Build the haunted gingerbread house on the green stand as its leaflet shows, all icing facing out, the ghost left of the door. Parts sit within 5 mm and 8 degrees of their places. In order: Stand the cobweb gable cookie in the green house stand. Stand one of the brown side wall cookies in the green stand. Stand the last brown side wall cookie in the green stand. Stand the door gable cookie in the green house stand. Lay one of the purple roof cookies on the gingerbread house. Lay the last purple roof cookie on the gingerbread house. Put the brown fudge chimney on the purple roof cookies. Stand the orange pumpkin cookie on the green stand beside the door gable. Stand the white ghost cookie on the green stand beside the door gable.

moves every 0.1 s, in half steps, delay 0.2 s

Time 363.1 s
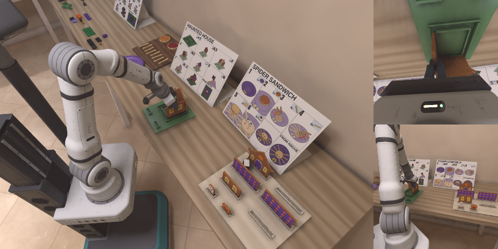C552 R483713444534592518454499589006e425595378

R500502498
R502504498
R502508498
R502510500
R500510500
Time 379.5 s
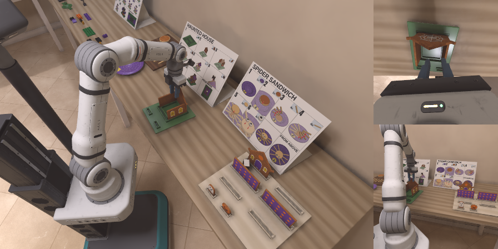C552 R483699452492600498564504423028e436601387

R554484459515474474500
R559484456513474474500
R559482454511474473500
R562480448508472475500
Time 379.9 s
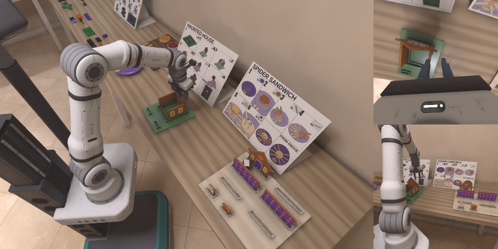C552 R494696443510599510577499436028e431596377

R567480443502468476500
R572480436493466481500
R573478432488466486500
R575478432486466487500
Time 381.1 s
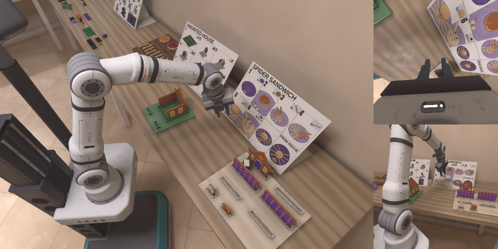C552 R537684404528596508596472505028e440596365

R555494441470474507500
R555498441470474507500
R555502439470474507500
R555510439470476507500
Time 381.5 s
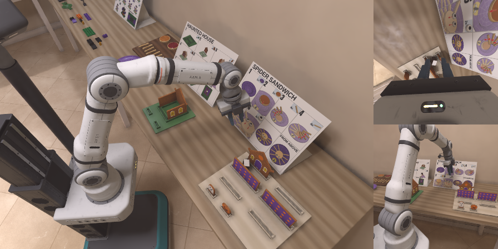C552 R548682391523597493594480528028e450601366

R554518438473476505500
R551528442477478504500
R544536449481482503500
R534540459487488502500
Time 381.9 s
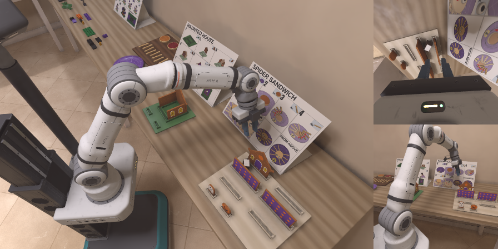C552 R560684378521595477588493548028e461607367

R523536474494494501500
R513526484
R505518493498500500500
R501508496
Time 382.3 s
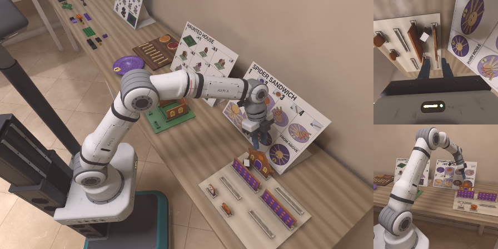C552 R567691369521593470583499556028e468612366

R500502500
hold
hold
R500502500
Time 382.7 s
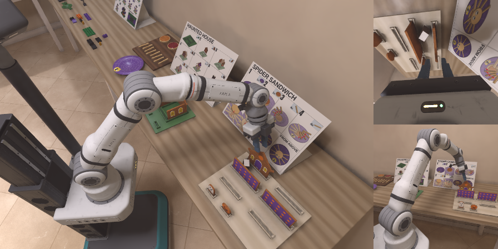C552 R568694368521593469583500556028e469613366

R502508498
R505518495
R507524493
R508530489
R508532489
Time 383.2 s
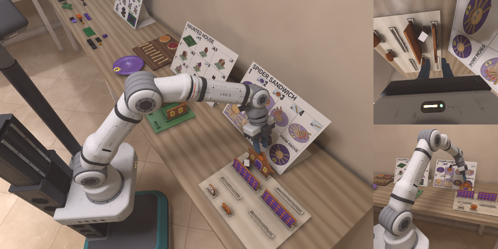C552 R569696368521593469583500556028e470614366

R506530489
R504524490
R503516494
R503510496
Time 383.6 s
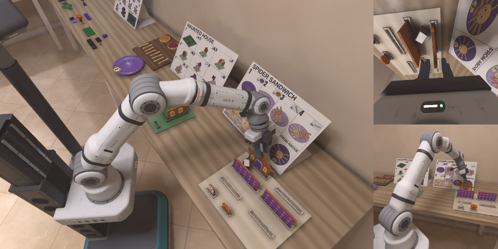C552 R570702366521593469583500556028e473616365

hold
hold
R500498500500500500472
hold
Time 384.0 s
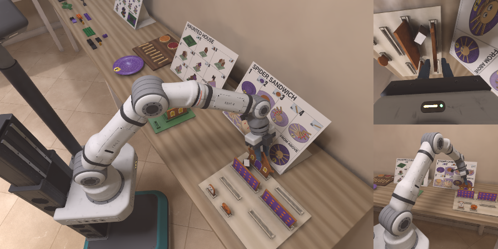C552 R571705365521593469583500556028e474617365

hold
R498500500
hold
hold
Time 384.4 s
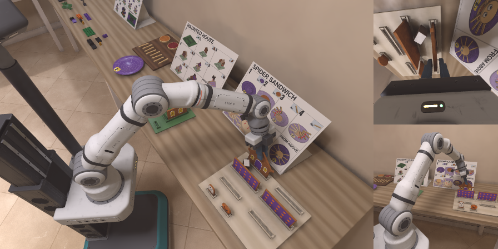C552 R571704365521593469583500556012e474617365

hold
R500496500
R500490500
R500480500
R500474500
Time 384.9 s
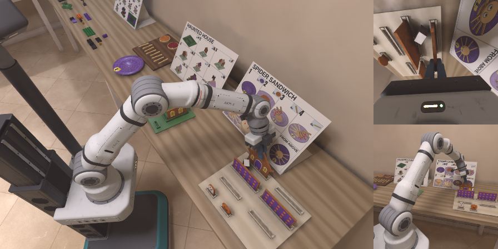C552 R571704365521593469583500556006e474617365

R500468500
R500468500
R500472500
R500482500
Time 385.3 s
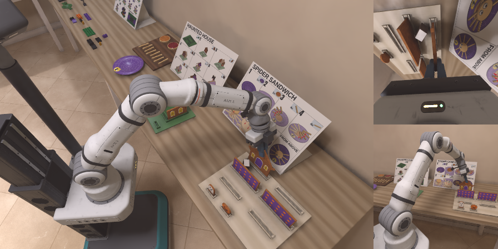C552 R571699365521593469583500556006e473616365

hold
hold
hold
R495488503
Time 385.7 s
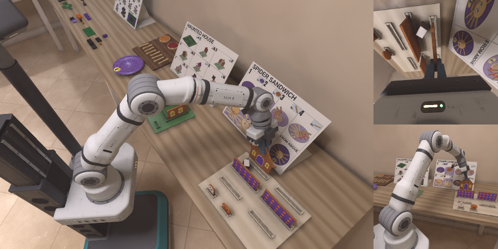C552 R571696365521593469583500556006e472615365

R491476506
R475466518502498498500
R458466531507498497500
R434468549511500496500
R420474563517500495500
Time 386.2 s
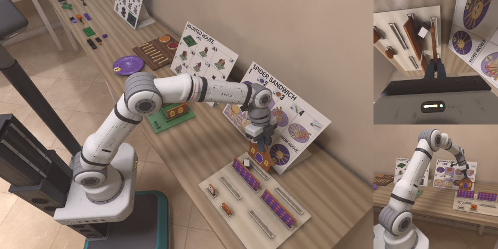C552 R569692367522593469583499556006e469612365

R413480570523498494500
R411482570528498493500
R409484569532498493500
R408484571533498496500
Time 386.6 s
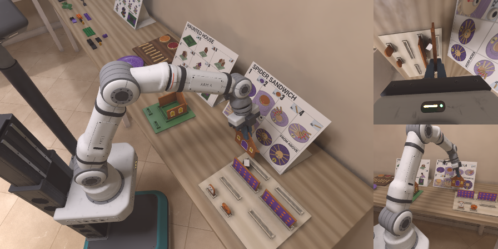C552 R554686379526595480582489556006e454603365

R408484573531498497500
R410484573529500499500
R408484571524500502500
R409482569517500505500
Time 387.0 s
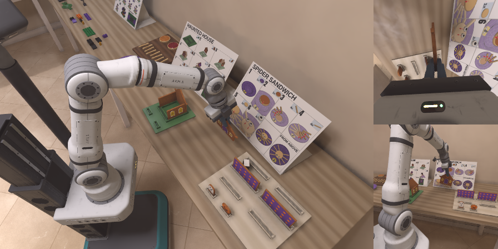C552 R535683393530595502580473553006e436595362

R407482567511500506500
R407484567509500506500
R407484567507500507500
R407484567503502509500
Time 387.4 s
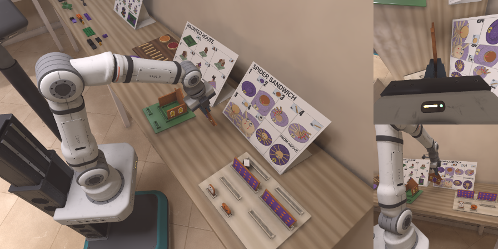C552 R515680408529595514581468549006e422591359

R407484565496502510500
R406486561488502508500
R408490561478504508500
R408496561470506507500
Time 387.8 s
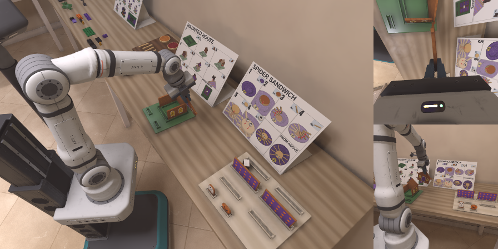C552 R496677422524596515583471548006e414590357

R412506562466506506500
R414518560465506504500
R425538558465506502500
R438554554465506500500
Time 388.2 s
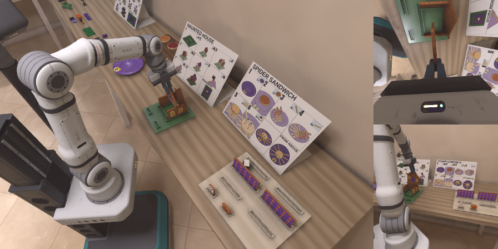C552 R477676434520598496586484549006e415591363

R458566541472504499500
R479572529480502500500
R495566515490502500500
R503554509496502499500
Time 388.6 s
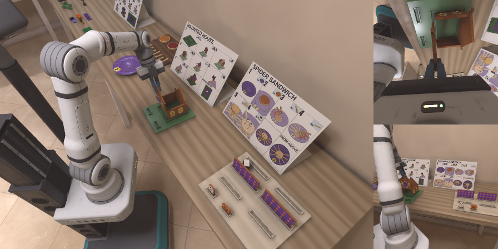C552 R464686445519594472588496547006e420596382

R503536505
R502522502
R502510502500500500500
hold
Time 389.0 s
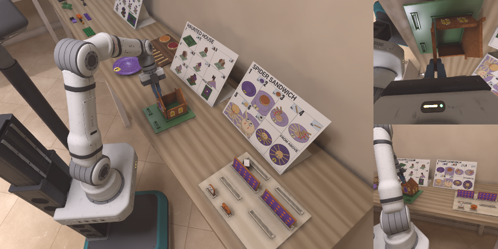C552 R463698447519592467588498547006e423599391

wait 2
R500500500
R502504498
R504508499
R504510499502500502500
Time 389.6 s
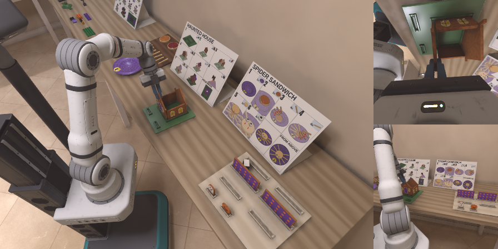C552 R464699448519592467588498547006e423600391

R504510501
R502510500
R500510500
R500510500
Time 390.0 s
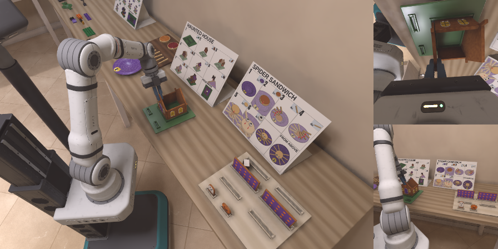C552 R464701447518593468589499547006e424600392

R500512500
R500510500
R500508500500500500500
hold
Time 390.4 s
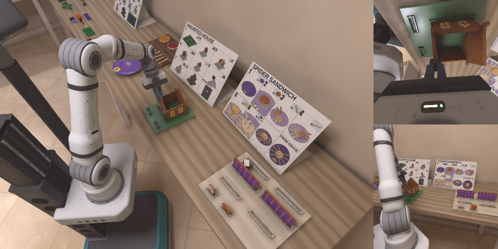C552 R464703448518593468589499547006e424601393

R500504500
hold
hold
R500500500
hold
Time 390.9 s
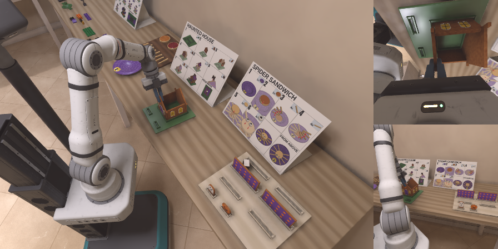C552 R464704448518593468589499547006e424601394

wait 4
R500500498500500500514
R500500498500500500511
hold
hold
R500496502
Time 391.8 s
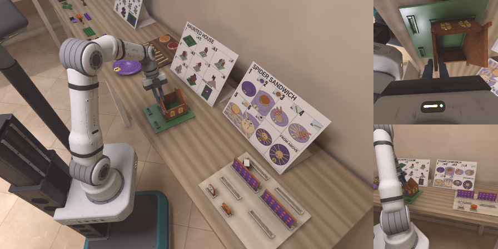C552 R464704447518593468588499547018e424601393

R497486506
R494472509
R491458515
R498450510502500500511
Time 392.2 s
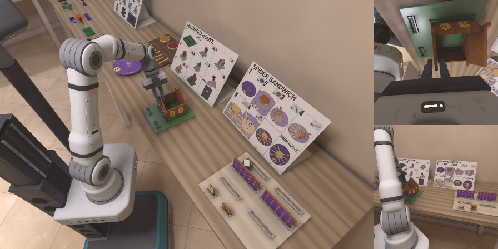C552 R464703448518593468589499547017e424601393

R516448491504500501500
R539458464508498501500
R559478439514498500500
R572496427520496500500
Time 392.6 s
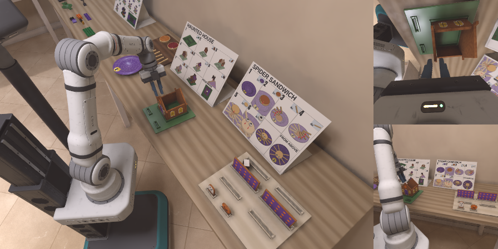C552 R464694449518593469588498547020e423599389

R575504422527496499500
R574506424529494497500
R574506424529494497500
R576506424527494495500
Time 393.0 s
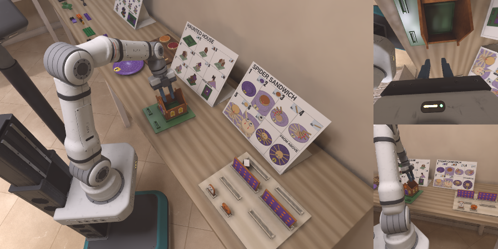C552 R478691435518597483587492548028e422594375

R576506424528496493500
R576506424524496492500
R577504422518496491500
R577506420510496492500
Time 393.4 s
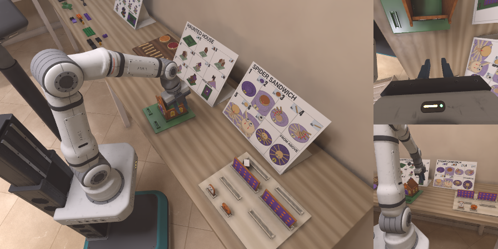C552 R494693419522598504585479549028e420591363

R575504418503498492500
R576506416497498493500
R576506416493498495500
R578506416493500495500
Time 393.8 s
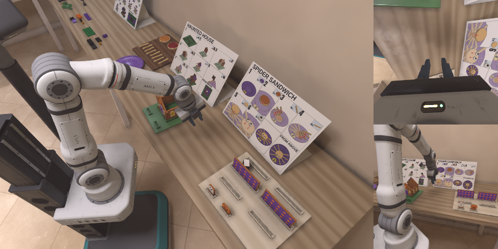C552 R510694402527595513582470549028e422591359

R578506416491500494500
R576508414489500496500
R576508414486500498500
R576506412482500499500
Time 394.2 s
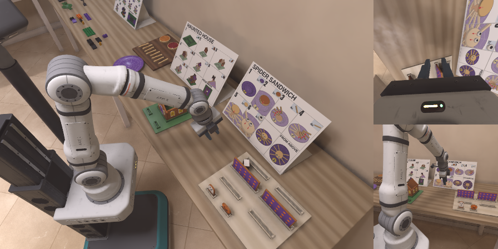C552 R526695384530595509581470550028e431593358

R576506412478500500500
R575508412475502504500
R575508412475502506500
R575506412475502506500
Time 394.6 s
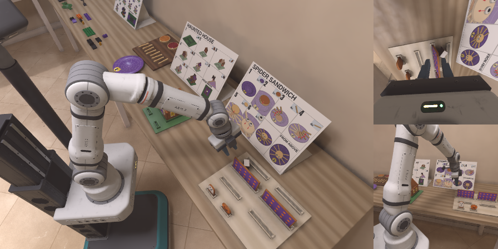C552 R543696363530595496581477554028e446598355

R575506412477502506500
R574506414479502506500
R574508414481502507500
R569510419483500505500
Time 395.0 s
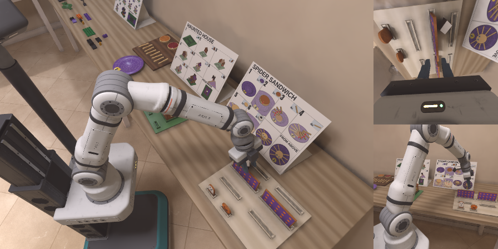C552 R557697347526595482582488556028e457603353

R561514430487500504500
R551518442491500503500
R538522456
R526522470
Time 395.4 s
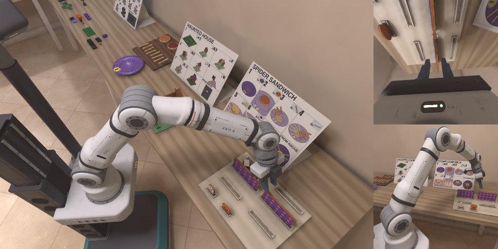C552 R571699330522593471583498556028e471613349

R515520482
R508514491
hold
hold
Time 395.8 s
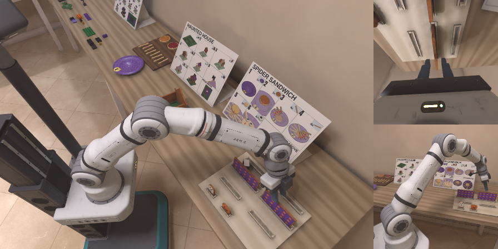C552 R577704323521593469583500556028e477619346

hold
hold
R500504500
R502510498
R503518494
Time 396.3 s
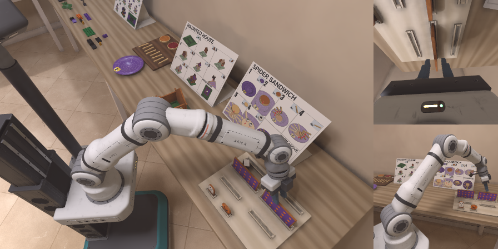C552 R577705322521593469583500556028e477619346

R506526491
R506532489498502500500
R508536489
R506532491
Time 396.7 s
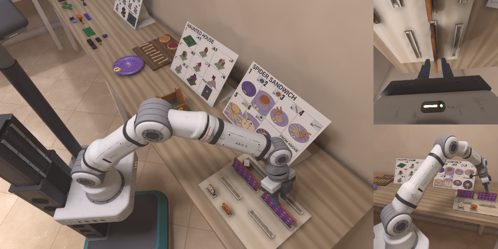C552 R578708321521593469583500556028e479621346

R504524490
R503516494
R503510496
hold
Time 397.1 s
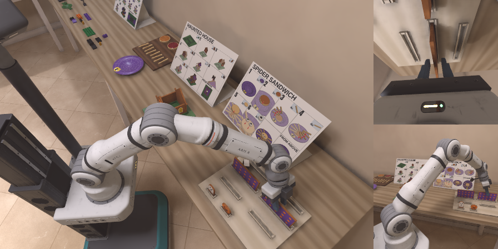C552 R579715319521592468583500556028e482624345

hold
R500500500500500500472
hold
hold
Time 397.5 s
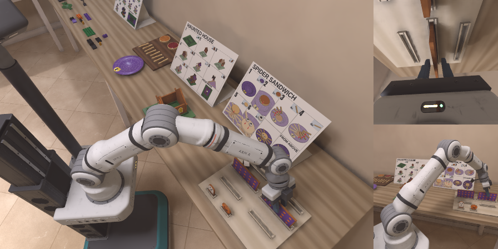C552 R580716319521592468583500556028e483625344

hold
hold
hold
R500498502
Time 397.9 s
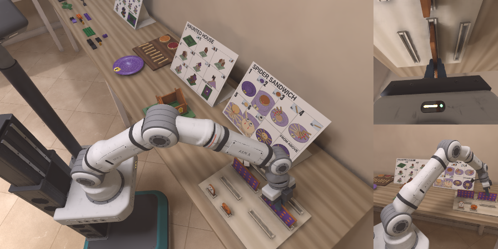C552 R580716319521592468583500556006e483625344

R500494502
R500490500
R500482500
R500474500
R500466500
